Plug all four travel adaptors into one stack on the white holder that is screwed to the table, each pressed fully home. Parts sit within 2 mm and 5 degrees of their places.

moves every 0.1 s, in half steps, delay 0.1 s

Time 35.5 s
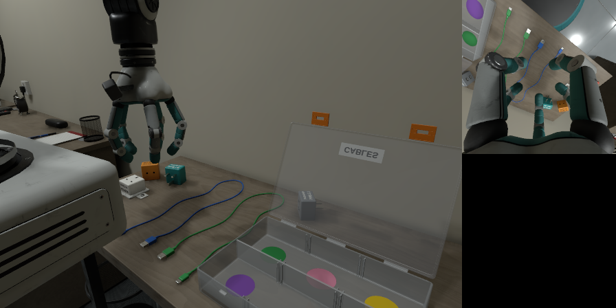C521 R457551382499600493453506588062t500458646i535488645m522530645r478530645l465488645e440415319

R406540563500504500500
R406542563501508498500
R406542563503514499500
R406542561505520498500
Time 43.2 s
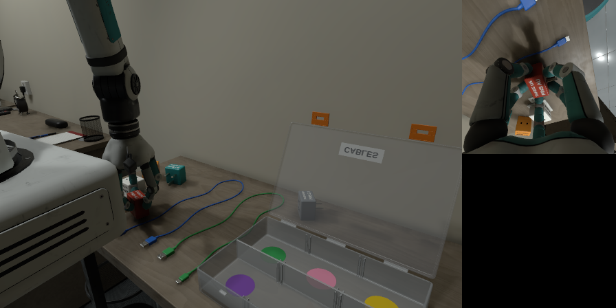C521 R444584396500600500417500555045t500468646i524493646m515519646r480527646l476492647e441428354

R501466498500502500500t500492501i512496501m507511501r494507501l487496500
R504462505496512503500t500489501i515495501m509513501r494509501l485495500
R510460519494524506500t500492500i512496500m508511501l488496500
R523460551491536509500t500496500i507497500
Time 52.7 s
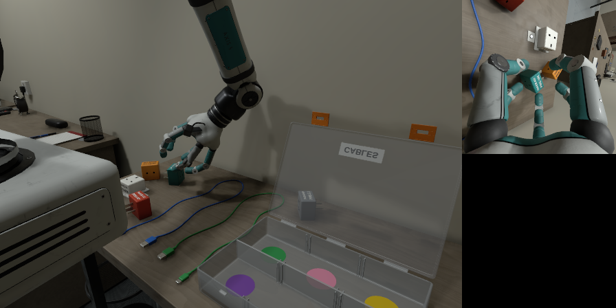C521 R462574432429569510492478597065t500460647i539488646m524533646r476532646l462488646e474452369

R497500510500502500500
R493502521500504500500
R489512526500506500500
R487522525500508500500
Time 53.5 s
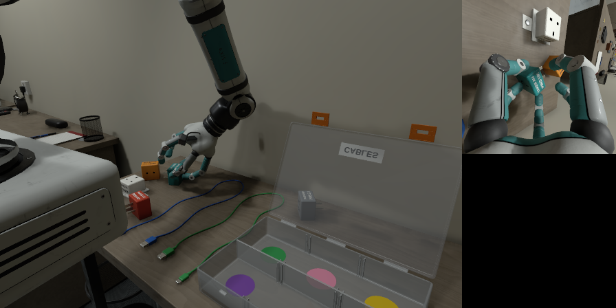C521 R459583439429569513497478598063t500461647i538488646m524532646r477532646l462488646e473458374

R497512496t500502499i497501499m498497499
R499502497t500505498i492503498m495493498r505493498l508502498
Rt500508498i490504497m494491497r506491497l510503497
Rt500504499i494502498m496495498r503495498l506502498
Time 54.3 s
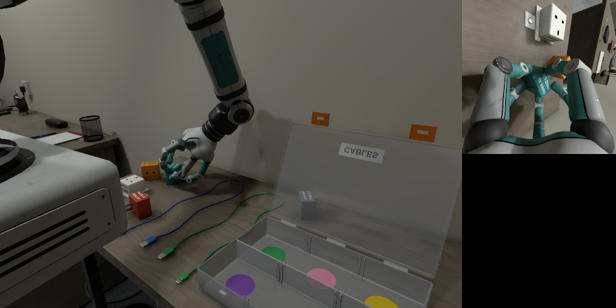C521 R458585439429569513497478598047t500468645i530491645m519525645r482526646l470490645e473461375

hold
Rm495497498
R499496497501500498500
R500484491499498486500
R499470486497494471500i495500498
R499460481494488456500t500505498r504495497l505501498
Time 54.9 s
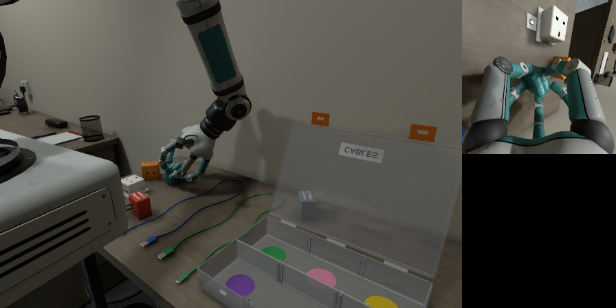C521 R458583438434575512494479598047t500468645i529491645m518525645r481525646l471490645e472458374

R501460480491484445500m497497499
R504466484492482439500i496500499
R502472488492480437500
R496478491494478438500
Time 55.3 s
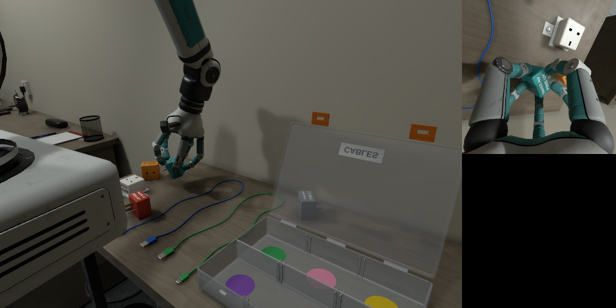C521 R460576434474597500474493596047t500468645i529491645m518525645r482525645l471490645e456441367

R489484492498476440500
R481488490501476442500
R471490487504474446500
R461490484507470449500
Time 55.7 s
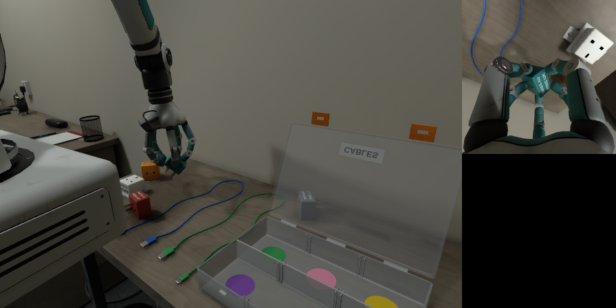C521 R457574432516599500457507590047t500468645i529491645m518525645r482525645l471490645e441435364

R453492482509466453500
R443492479513462459500
R438492476515460463500
R434492472520458467500
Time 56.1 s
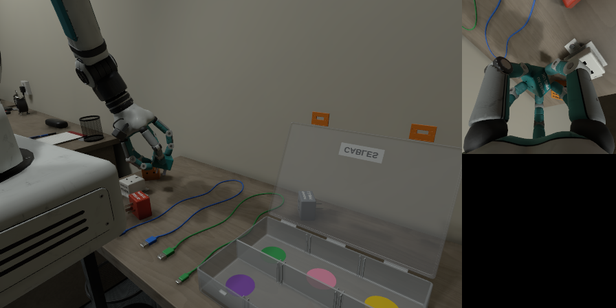C521 R446572428544588517438517576047t500468645i529491645m518525645r482525645l471490645e428433360

R432492471520454470500
R435498473520452475500
R442502476520454479500
R464508483516466486500
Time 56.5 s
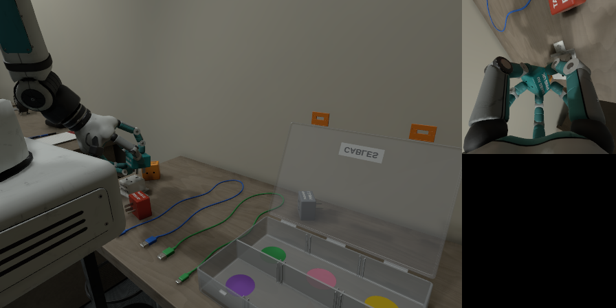C521 R432571423549574546419521554047t500468645i529491645m518525645r482525645l471490645e417432356

R487510491511478492500
R499508497505488496500
hold
hold
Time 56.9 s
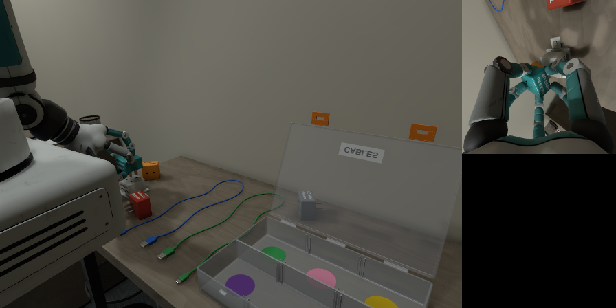C521 R430573423547570554414522546047t500468645i529491645m518525645r482525645l471490645e414433357

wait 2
R501500498501500498500
R499504497500502496500
R497508496500502496500
R499506497l504500499
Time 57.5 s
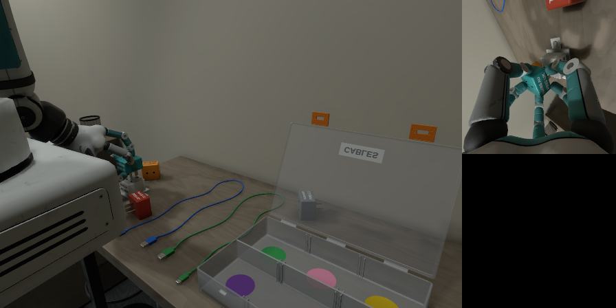C521 R430574423549569554415524547047t500468645i529491645m518525645r482525645l471490645e414434358

R501504498
R501504498
R501504498
R501504498
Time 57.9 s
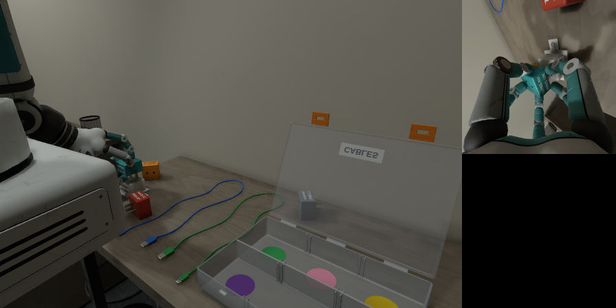C521 R429575423549569554415524547047t500468645i529491645m518525645r482525645l471490645e412436360

R501506498
R501510498
R501510498
R501510498
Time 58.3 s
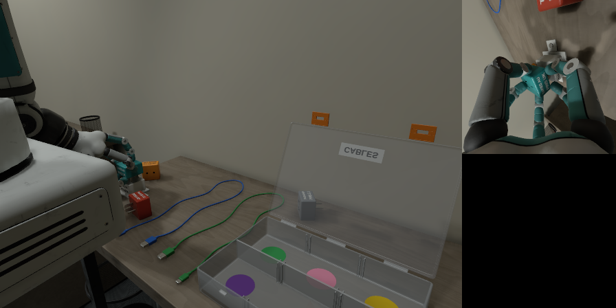C521 R430578423549568554415524547047t500468645i529491645m518524645r482525645l471490645e412437361

R501508498
R501506498
R501504498500500500500
hold
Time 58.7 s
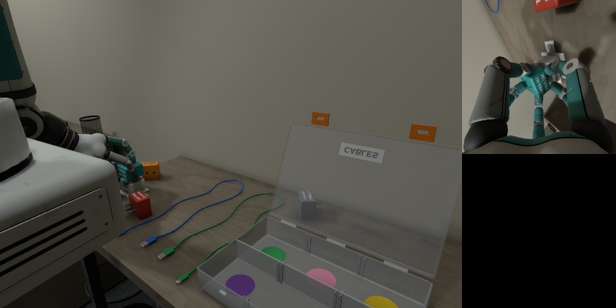C521 R429578423549568554415524547046t500468645i528490645m517524645r481525645l470490645e411438362

Rt500506497i498501499m498499499r505495497l506501498
Rt500504499i499500500m499499500r503497499l504500499
R501500498t500501500i499500500m499500500r500499500l501500500
R501498498t500499500i501500500m501500500r500501500l499500500
R503496499m501501500r500501500
R503492499497502501500t500499500i501500500r500501500l498500500
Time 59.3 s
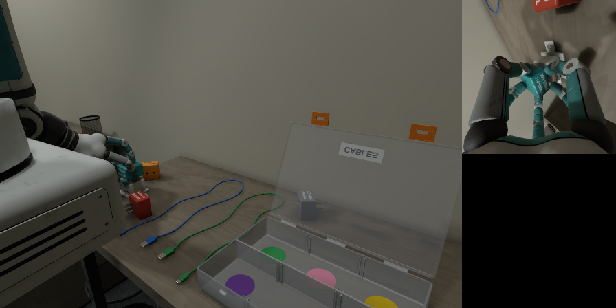C521 R429578423549568554415524547048t500467646i529490645m518524645r480526646l469490645e411438362

R501486498492504503500t500499500i502499500m501501500r499501500l498499500
R500478496484506505500t500498500m501502500l498499500
R497474494474506511500t500499500
R493474492470504518500
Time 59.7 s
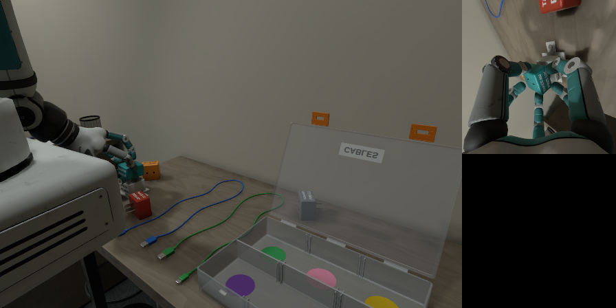C521 R429575422548576543416527547052t500465646i531489645m519526645r480527646l467489645e415433357

R492480489472502524500i501500500r499500500
R492486489474498527500t500499500i503499501m502502501r499502500l498500500
R492494489478496529500t500498501i504499502m502503502r499503501l498500501
R495498493483496527500t500498501m502503502r499503501l498500501
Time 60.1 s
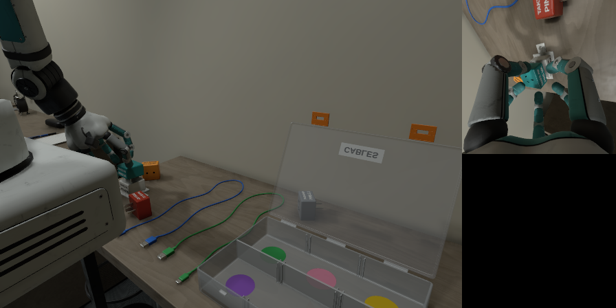C521 R427572420532591528411518542055t500464646i533489646m520528646r479529646l466489646e422428352

R497500496491498522500t500498501m502502501
R501506498494498515500i502500500l499500500
R502516496m501501500
R500524496i501500500
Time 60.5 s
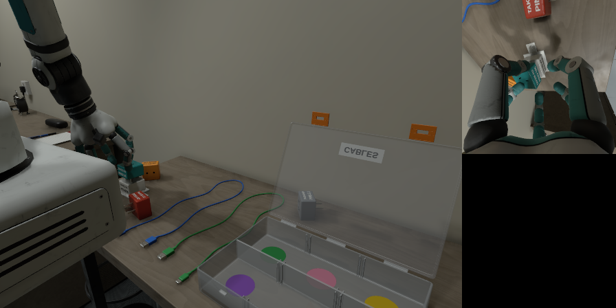C521 R426574419521595523409510540059t500462647i536488646m522530647r478530647l464489646e426428353

R500524496
R502526496499500502500l500500501
R504528497
R505534496l500500503
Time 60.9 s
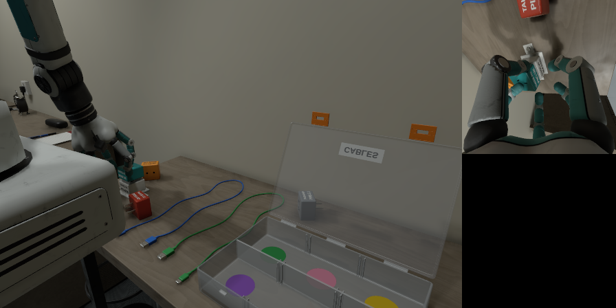C521 R426577420521595525409510540059t500462647i536488646m522531647r478530647l464488644e425429355

R503538495
R503536495l498500505
hold
Rl498502506
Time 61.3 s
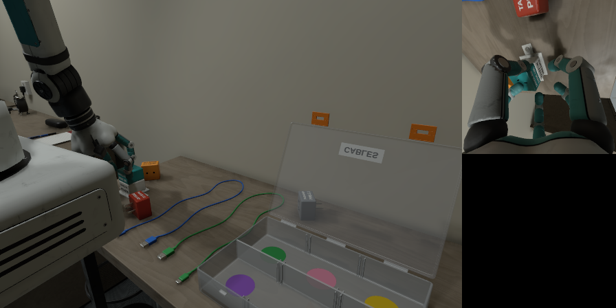C521 R425578420522594527409510541060t500462647i536488646m522531647r478530647l465486643e424430356

Rl498503507
hold
R507524495t500498500i502499500m502502500r498502500l494502508
R507504495l493502508
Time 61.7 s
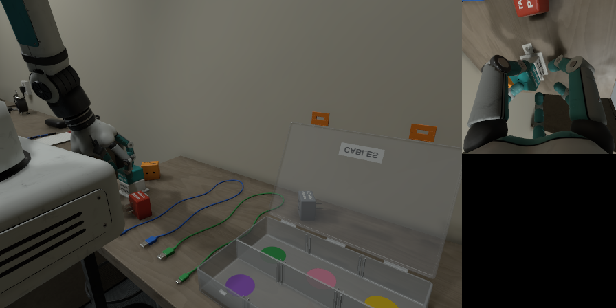C521 R425578420523594527409510541060t500462647i536488646m522531647r478530647l465487644e424430356

R510484494489500503500t500498500i502499500m501502500l491502507
R515468490486498501500l490501505
R526458477481496501500l499500498
R546462461475500505500l503499496
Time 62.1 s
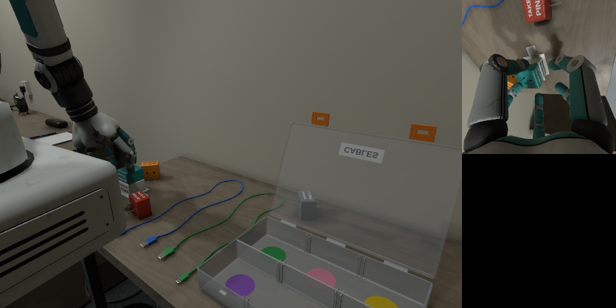C521 R429572418522596519409513538065t500460647i538487646m524533647r476532647l458489651e427427351

R561474449468506513500l504499496
R567488445463512523500
R567498445460516529500
R560506450460516538500
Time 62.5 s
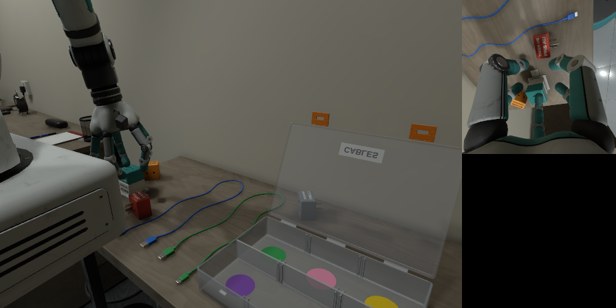C521 R442569406508599492410510543065t500460647i538487646m524533647r476532647l462488647e437425349

R552512457461518545500
R542514468463516548500
R533516477465514549500
R524514485467512550500
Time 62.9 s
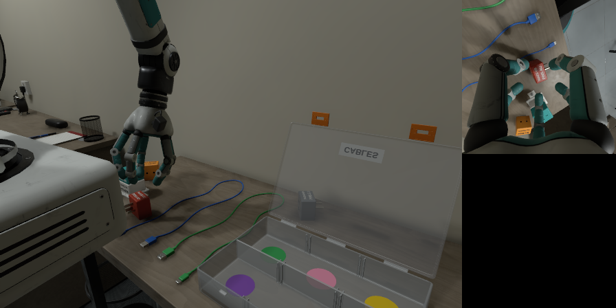C521 R451572398471590467416493553065t500460647i538487646m524533647r476532647l462488647e452434360

R516514491473508547500
R508510493480504537500
R503506495487502525500
R502502496491500513500
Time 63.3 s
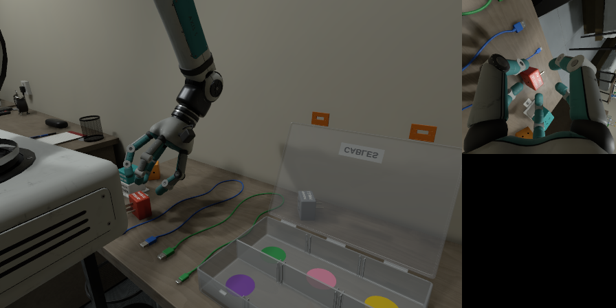C521 R452574397446572455422478559065t500460647i538487646m524533647r476532647l462488647e463446369

hold
hold
hold
hold
R490502502
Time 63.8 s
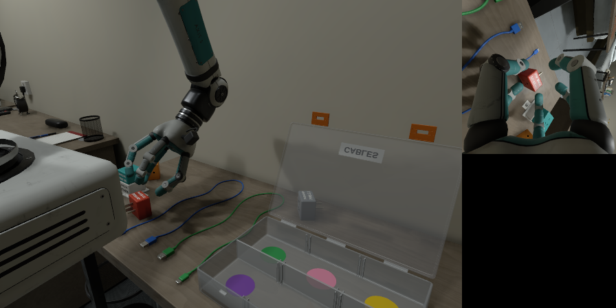C521 R452574396445569454422478559065t500460647i538487646m524533647r476532647l462488647e464447370

R478506507
R474516507
R478526504
R482536500
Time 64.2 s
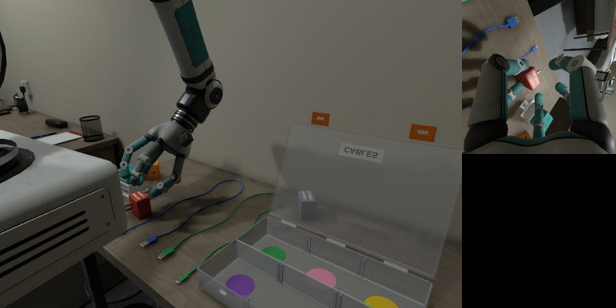C521 R448576398445570453422478559065t500460647i538487646m524533647r476532647l462488647e462449372

R488538496502502501500t500502500i499501500m499498500r501499500l503501500
R492532494t500505500i496502500m497496500r503496500l504501500
R497522494t500504499i496501499m497496499r503496499l506501498
R498512495t500501500i499500500m499499500r501499500l502500500
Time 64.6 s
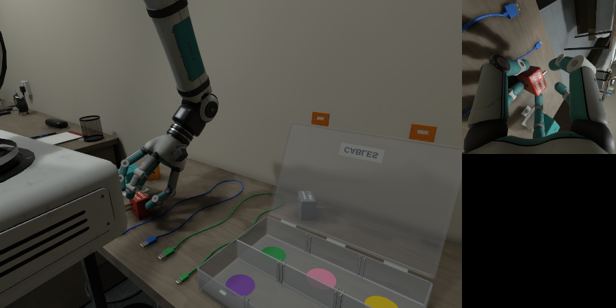C521 R445584398444569454423478560059t500463647i536489646m522530647r478530647l465489647e462454376

Rt500501500m500499500l501500500
Rt500504499i496501499m497496499r503496499l504502499
Rt500506499i492502498m495493498r505493498l508503498
Rt500507498i490503497m494492497r506492497l510503497
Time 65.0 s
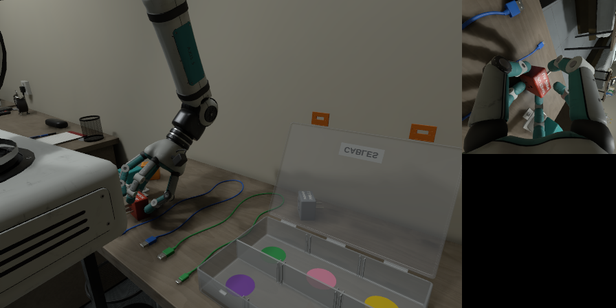C521 R445585397445570454423478560052t500466646i534489646m520527646r480528646l468490646e462454376

Rr505494497
Rt500505498i494502498m495494497r504494497l508502497
hold
hold
